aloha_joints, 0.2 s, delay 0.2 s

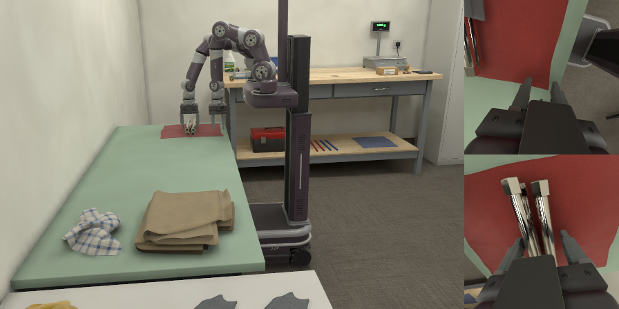R joints -26 46 25 81 0 28 -65, 453 3 179, 1 0 -100, 100 1 1, 75. L joints -20 19 43 117 -6 2 -62, 297 104 193, 0 0 -100, -100 -3 0, 41. Torso joints 721. Base. Camera 301 2228 759, -3 -95 -32, -100 4 -2
[-0.349, 0.337, 0.743, 2.034, -0.102, 0.029, -1.087, 0.44, -0.456, 0.799, 0.431, 1.413, -0.001, 0.491, -1.128, 0.80, 0.721, 0.000, 0.000, 0.000]

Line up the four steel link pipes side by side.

[-0.349, 0.338, 0.743, 2.035, -0.101, 0.029, -1.087, 0.44, -0.454, 0.816, 0.437, 1.406, -0.001, 0.474, -1.130, 0.80, 0.721, 0.000, 0.000, 0.000]
